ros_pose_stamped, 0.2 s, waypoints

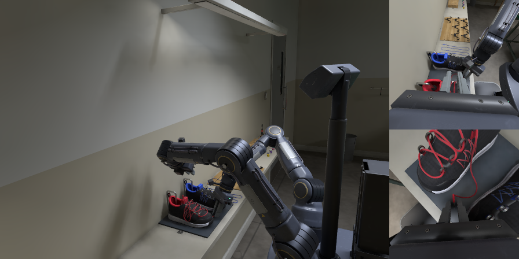R 463 -84 23, 26 32 -91, 77 -64 0, 15. L 542 7 262, -1 -74 -67, -100 1 0, 14. Base. Camera -27 975 719, 47 -85 -23, -88 -48 -4
right_pose: {position: {x: 0.4632, y: -0.0841, z: 0.0231}, orientation: {x: -0.885, y: -0.416, z: -0.191, w: 0.089}}
right_gripper: {position: 0.0150}
left_pose: {position: {x: 0.5424, y: 0.0066, z: 0.2619}, orientation: {x: 0.643, y: -0.649, z: 0.287, w: 0.288}}
left_gripper: {position: 0.0141}
base: {forward: 0.0000, left: 0.0000, turn_left: 0.000}

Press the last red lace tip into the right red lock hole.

right_pose: {position: {x: 0.4631, y: -0.0833, z: 0.0234}, orientation: {x: -0.885, y: -0.416, z: -0.190, w: 0.089}}
right_gripper: {position: 0.0000}
base: {forward: 0.0001, left: 0.0002, turn_left: 0.000}
